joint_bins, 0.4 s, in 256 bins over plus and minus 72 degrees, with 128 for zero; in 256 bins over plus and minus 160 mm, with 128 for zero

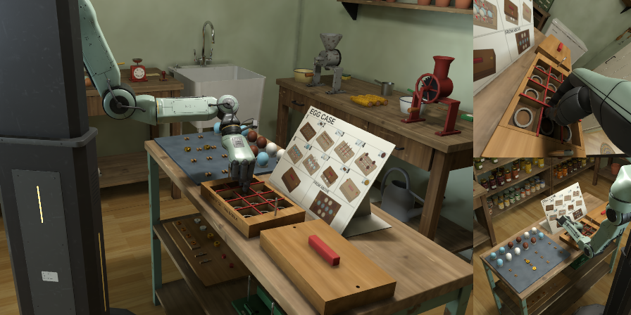R joints 73 14 77 -41 -87 84, 102 -528 52, -7 -2 -100, -91 -40 8, 0, tips 20 48 148, 22 65 150, 8 54 76, -14 52 68. Torso joints 834. Base. Camera -1223 -587 674, 93 6 -37, 8 -100 4

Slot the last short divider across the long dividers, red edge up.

128 128 125 128 130 130 0 128 123 130 127 133 130 128 128 128 128 128 128 128 128 128 128
